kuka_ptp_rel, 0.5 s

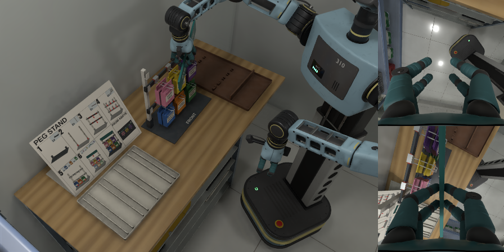R joints 119 49 -120 79 -74 99 60, 506 -355 1184, -16 -14 -98, -81 58 5, 2, tips 19 -8 130, 19 10 130, -19 10 130, -19 -8 130. L joints 106 46 -112 117 -86 74 -67, 422 144 1079, 3 -2 -100, -71 -71 -1, 33, tips 19 25 131, 19 -25 131, -19 -25 131, -19 25 132. Torso joints 834. Base. Camera 906 575 2015, -26 -58 -77, -91 41 0

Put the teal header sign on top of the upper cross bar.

R: PTP_REL {A1 -0.10, A2 2.73, A3 1.93, A4 -13.06, A5 0.56, A6 -3.87, A7 5.15}
R: GRIP(0.0)
R: SET_thumb({thumb_x 0.0, thumb_y -1.1, thumb_z 1.0})
R: SET_index({index_x 0.0, index_y -1.1, index_z -0.1})
R: SET_ring({ring_x 0.0, ring_y 1.3, ring_z -0.2})
L: PTP_REL {A1 -0.03, A2 -0.09, A3 0.01, A4 -0.12, A5 0.03, A6 0.00, A7 -0.03}
L: GRIP(33.8)
